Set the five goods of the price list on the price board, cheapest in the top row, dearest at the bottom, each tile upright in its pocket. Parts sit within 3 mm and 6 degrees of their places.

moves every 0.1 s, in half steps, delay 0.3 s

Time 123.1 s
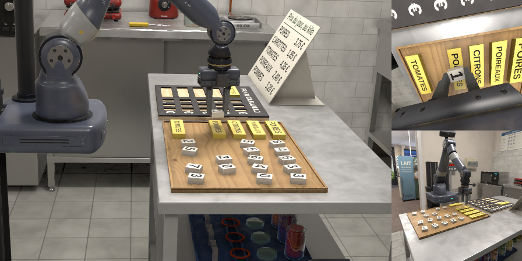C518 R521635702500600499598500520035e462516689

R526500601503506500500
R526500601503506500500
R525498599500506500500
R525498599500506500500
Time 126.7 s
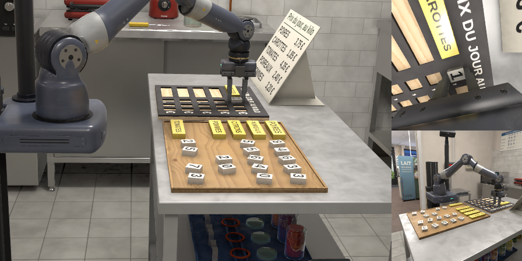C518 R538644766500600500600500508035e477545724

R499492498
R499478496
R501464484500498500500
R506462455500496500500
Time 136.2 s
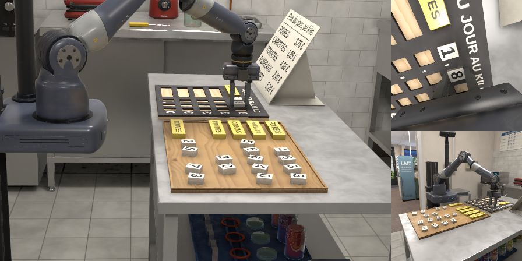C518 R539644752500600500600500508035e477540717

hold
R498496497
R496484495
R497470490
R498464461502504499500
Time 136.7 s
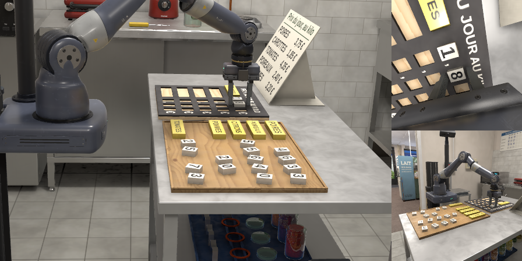C518 R540644752500600499600500508046e477540717

R498466431502508499500
R498476408500512500500
R499486396498512501500
R499494390500512500500
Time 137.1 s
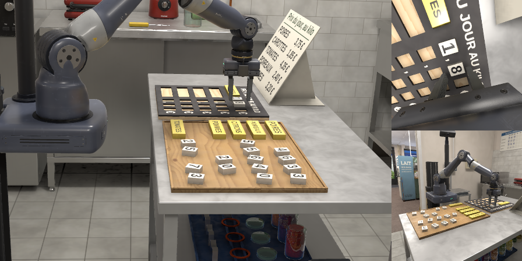C518 R539638747500600500600500506046e475534712

R498498391500512500500
R498498391500512500500
R498498391500512500500
R499498390500512500500
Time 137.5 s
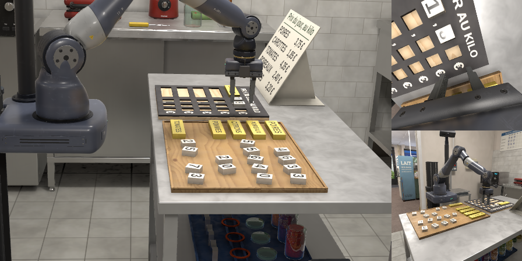C518 R539636725500600500600500497046e474528700

R498498391498512501500
R498498391497512500500
R498500391499512498500
R499500393500512500500
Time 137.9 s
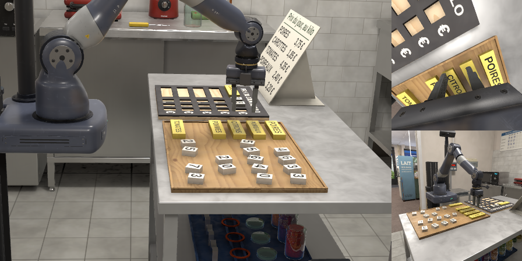C518 R539636698500600501599500487046e473524689

R499502393498512501500
R498506401498512501500
R499510416499510498500
R498516441499508498500
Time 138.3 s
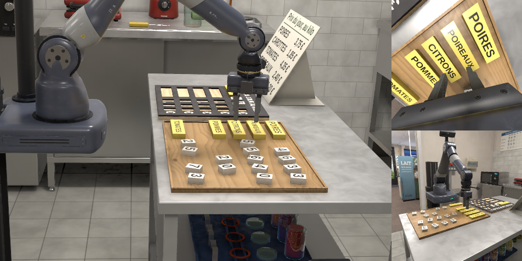C518 R539636675500600500597500478046e473524677

R497520467500506500500
R499512486
hold
hold
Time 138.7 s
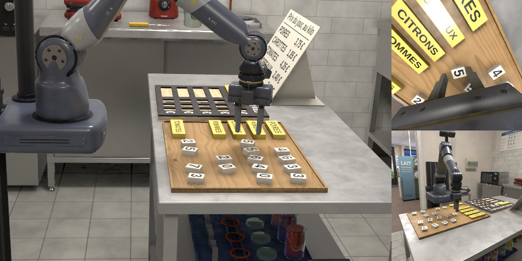C518 R538640662500600500596500472046e475526671

hold
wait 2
R497500502
hold
hold
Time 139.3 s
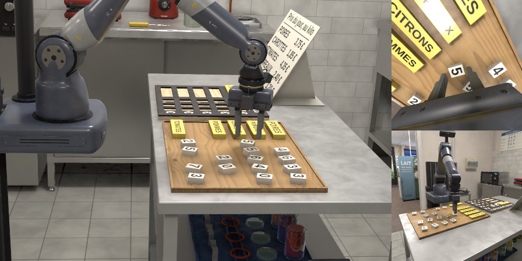C518 R539640661500600500596500471046e475526670

R500498500
hold
R497500500
R499508498
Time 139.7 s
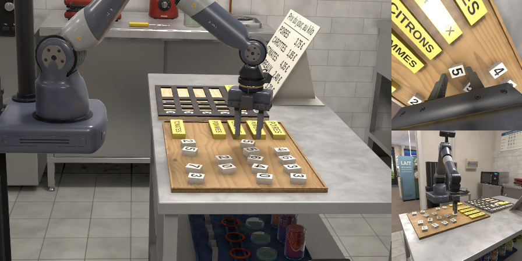C518 R539640661500600500596500471046e475526670

R500516497
R499520498
R497520500
R499512498
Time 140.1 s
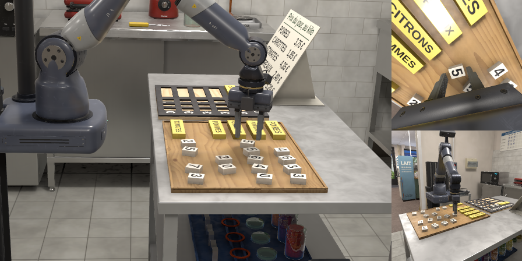C518 R539643661500600500596500471046e476527670

R499504498
hold
R497500500500500500480
hold
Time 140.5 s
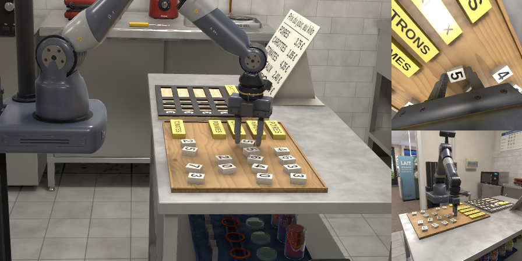C518 R539645661500600500596500471046e478529670

hold
hold
R498496501
R498482501
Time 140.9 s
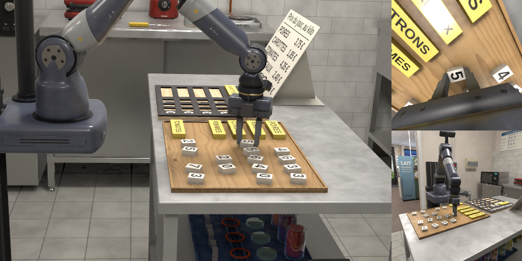C518 R539645661500600500596500471035e478529670

R498466507
R499456531500496500500
R500454563500492500500
R500464590500488500500
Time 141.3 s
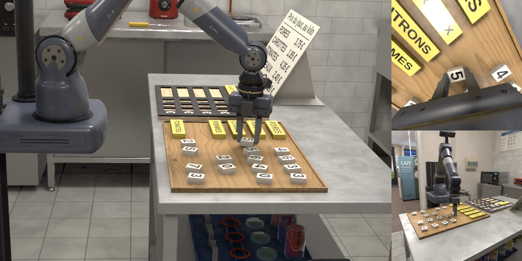C518 R539642662500600500596500471035e476527671

R499480604500486500500
R501492610500486500500
R499496611500486500500
R499500608502486499500
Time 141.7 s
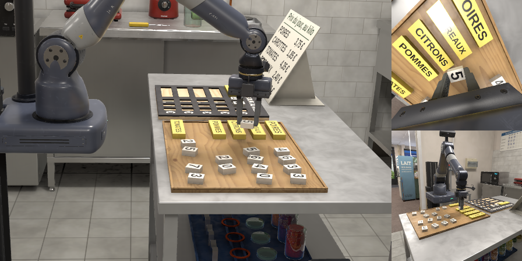C518 R539634682500600499598500481035e473523680

R499500608502486499500
R499498611503486500500
R499498611501486502500
R501500610500486500500
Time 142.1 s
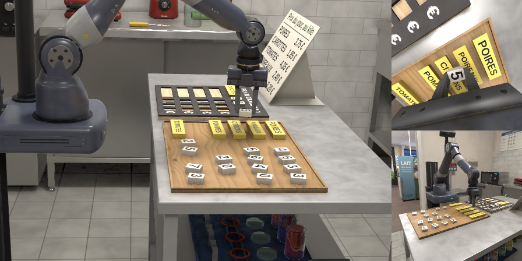C518 R540634706500600499600500491035e473525691

R499502608502486499500
R499510598502486499500
R499516588502488499500
R500522556502492499500
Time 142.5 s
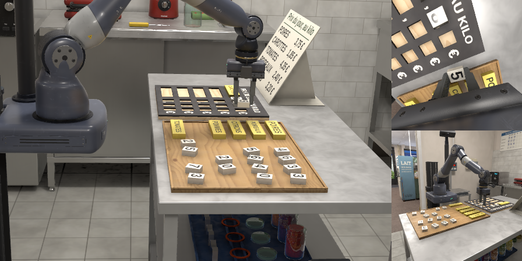C518 R540635727500600499600500500035e474529703

R499526526501494502500
R499516506
hold
R498498497502500499500
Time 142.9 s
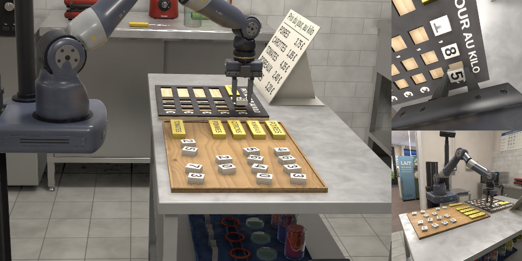C518 R540640741499600500600501508035e476535711

hold
hold
hold
hold
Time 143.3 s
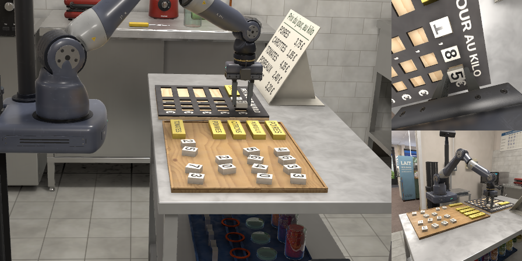C518 R540641741500600500600500508035e477535711

R498498497
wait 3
R498500497
R499502496
R500506497
R499508498
R497510500
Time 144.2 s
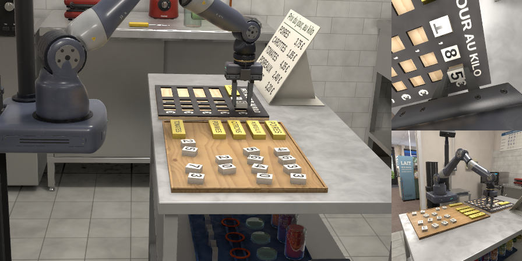C518 R540641741500600500600500508035e477535710

R498508497
R499508498
R499508498
hold
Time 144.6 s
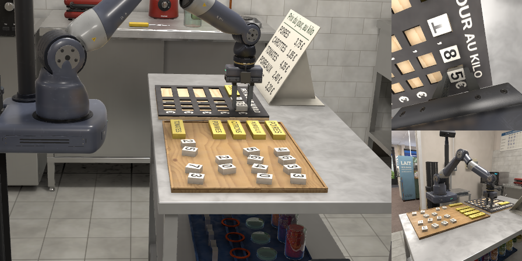C518 R540643741500600500600500508035e477536711

R498500497
hold
hold
R499500498500500500511
hold
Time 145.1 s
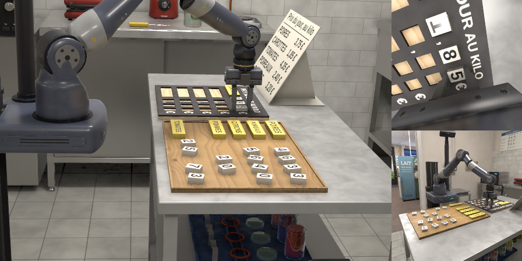C518 R540644741500600500600500508035e478537711

R499500498
hold
R498490497
R498472494
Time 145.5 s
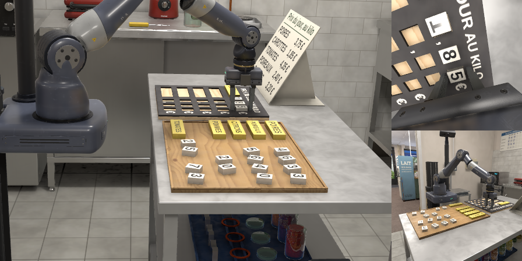C518 R540645741500600500600500508046e478537711

R502460473
R506462442500498500500
R510470414
R513482398
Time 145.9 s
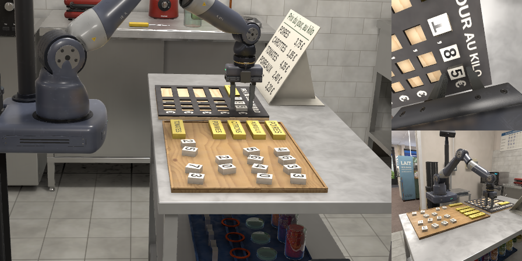C518 R541640739500600500600500508046e477534709

R515490391499498498500
R515498388
R513502392500498500500
R512508400
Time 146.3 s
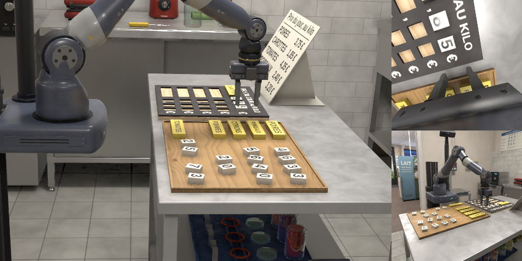C518 R543636718500600500600500509046e476529698

R509514423
R504520452
R501518474
hold
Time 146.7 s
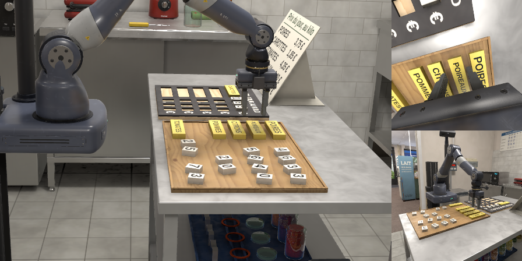C518 R546638698500600501599500510046e478529688

hold
hold
hold
hold
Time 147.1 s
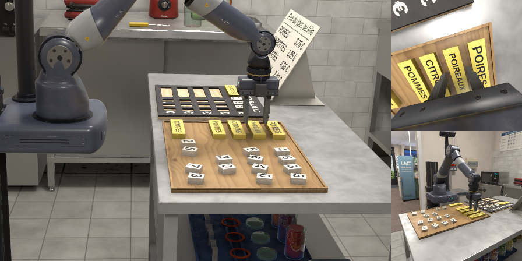C518 R547640694500600500599500510046e480530687

R498500501
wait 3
R499506498500502500500
R499514498500504500500
R499520498500504500500
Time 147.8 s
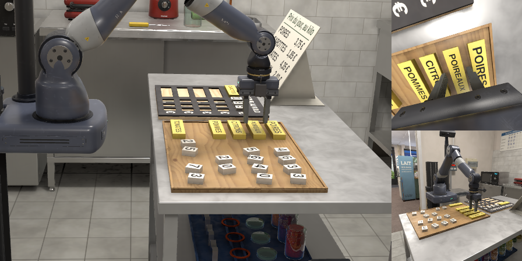C518 R547640695500600500599500510046e480530687

R499520498
R499512498
R499504498
hold
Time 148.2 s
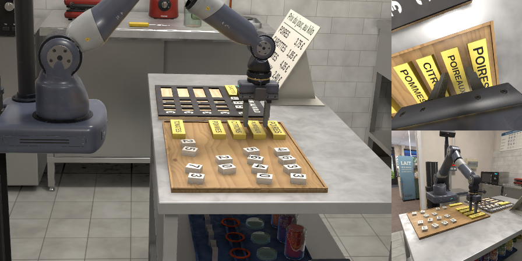C518 R547645695500600500600500508046e481533687

hold
R497498500500500500480
hold
hold
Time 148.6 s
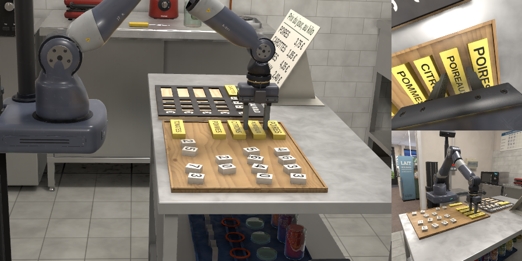C518 R547645695500600500600500508046e482533687

hold
R499496498
R497482500
R496466505
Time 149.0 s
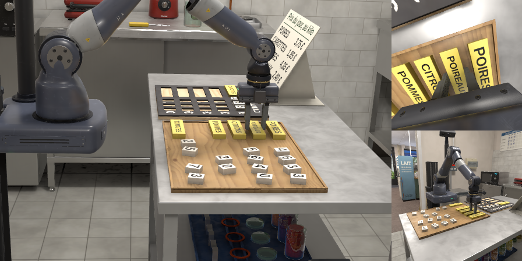C518 R547645695500600500600500508035e482533687

R490456530
R484454555
R479464581
R473478596
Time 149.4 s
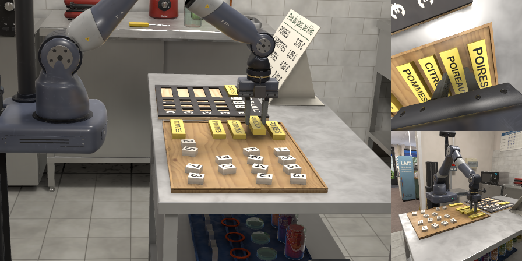C518 R546639697500600500600500508035e479530688

R470490603
R471496605
R471498605
R470498603
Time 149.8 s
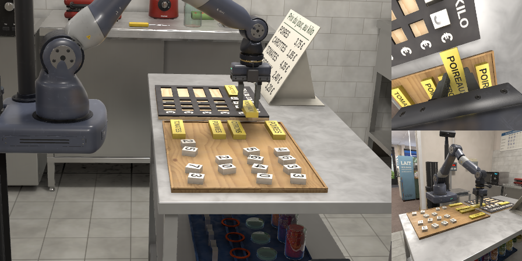C518 R541634717500600500600500508035e474527698

R469498601
R471498605
R471500605
R472498602
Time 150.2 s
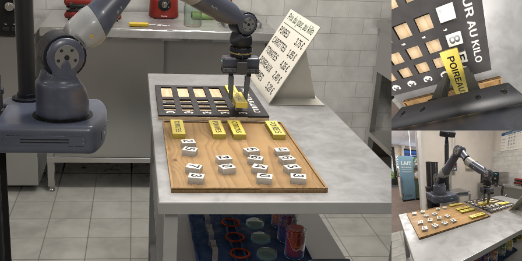C518 R535634740500600500600500508035e472529709

R470498603
R470498603
R472500602
R472502599
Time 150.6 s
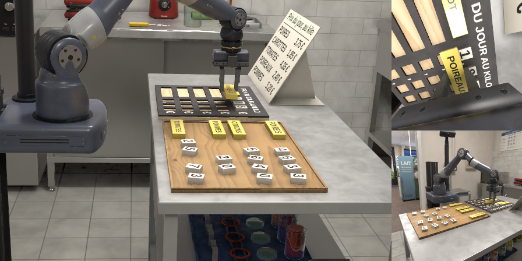C518 R529634766500600499600500508035e469534721

R473508593
R476516578
R485522549
R493524523
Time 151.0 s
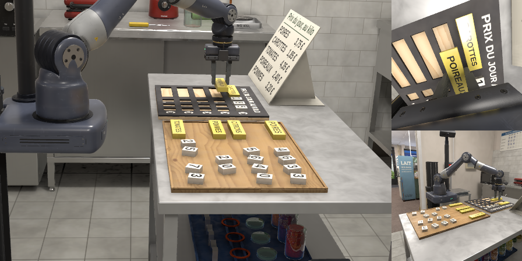C518 R524635786500600499600500508035e467542733

R498516507
hold
hold
hold
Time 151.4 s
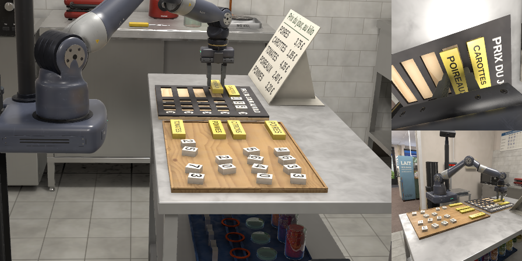C518 R522640793500600500600500508035e468548737

hold
hold
R499496496
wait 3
R499500498
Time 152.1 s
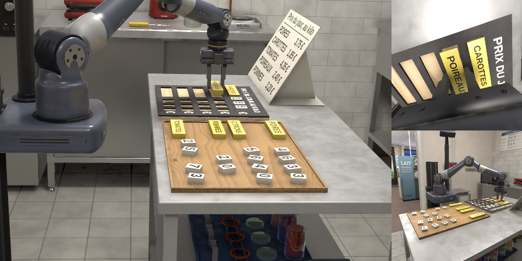C518 R522640793500600500600500508035e468548737

R498504501
R497506502
R498508501
R499508498
R499508498
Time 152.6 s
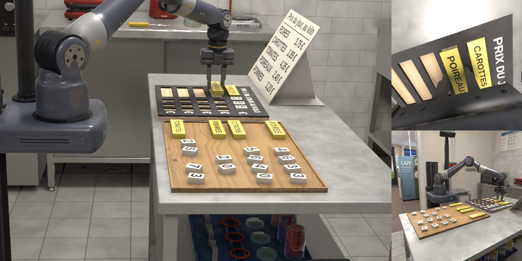C518 R522641793500600500600500508035e468549737

R499508498
R499508498
R498506497
R498502497
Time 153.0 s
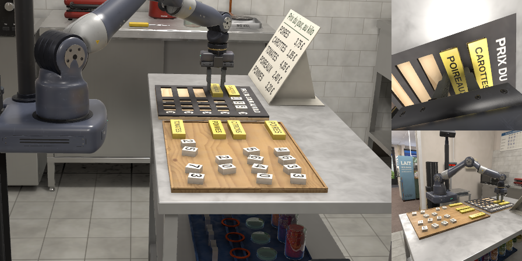C518 R522644793500600500600500508035e468550738

hold
hold
R499498498
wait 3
R499498498500500500511
hold
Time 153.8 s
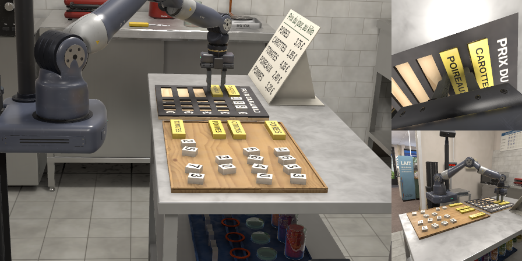C518 R522644793500600500600500508035e468550738

hold
hold
R498494497
R498482494
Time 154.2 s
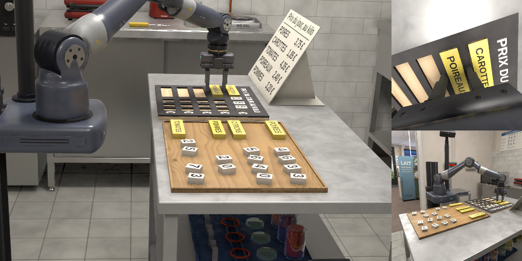C518 R522644793500600500600500508046e468550738

R496470485
R491464459500498500500
R488466431
R485474408500498500500
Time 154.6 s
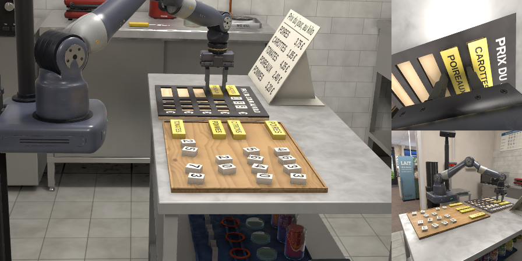C518 R522640791500600500600500508046e468548737

R483486398500498500500
R482494393500496500500
R481498392
R482498390500498500500
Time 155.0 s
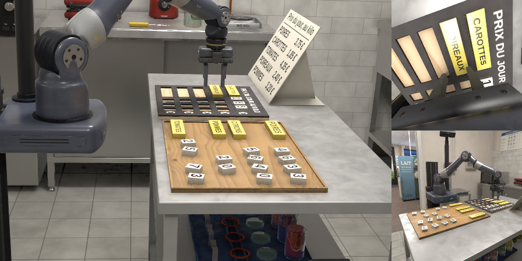C518 R519636774500600500600500509046e465533726

R482498390498496501500
R482498390
R481498392499498498500
R482498393499496498500
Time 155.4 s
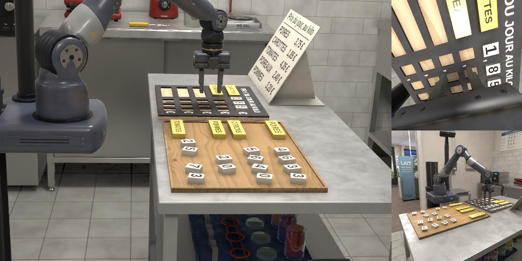C518 R515636751500600500599500512046e462523714

R482498393
R482498393498498501500
R482498390500496500500
R483498392
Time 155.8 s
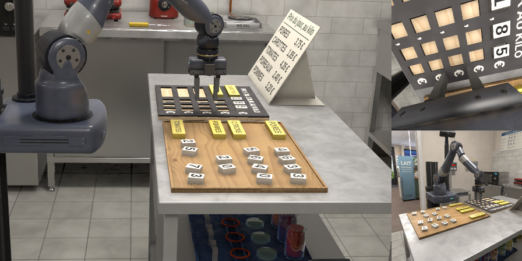C518 R511636728500600500599500514046e458516702

R483500392498498501500
R482500393497498500500
R482498393497496500500
R482498393
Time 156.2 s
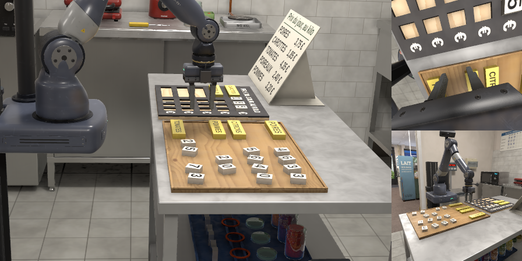C518 R507636705500600501599500517046e455512691

R483500392500498500500
R483500392500496500500
R483502392
R483506402497498500500
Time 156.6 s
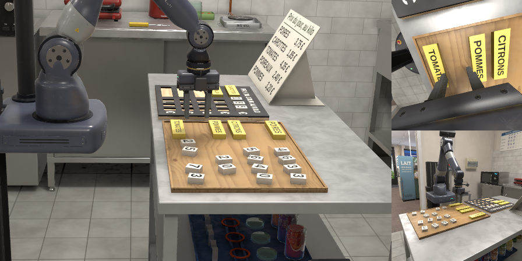C518 R503636679500600501598500519046e453510680

R487512417497498500500
R490518444
R496520468
R498514487498498501500
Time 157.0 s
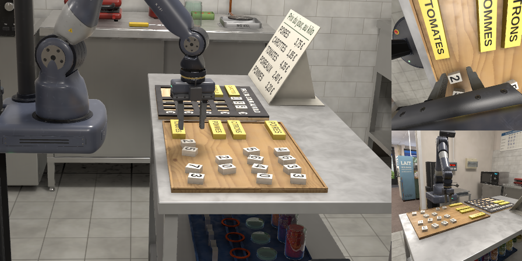C518 R500637661500600501598500521046e452510671

hold
hold
hold
hold
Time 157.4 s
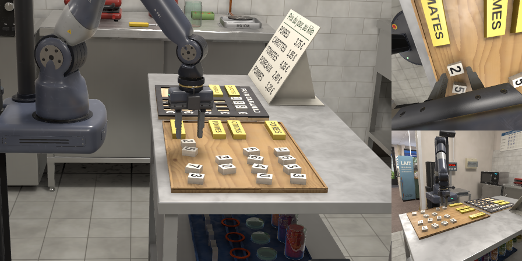C518 R499640657500600500598500522046e454511668

hold
R500500503
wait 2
R498502501
R497508502500502500500
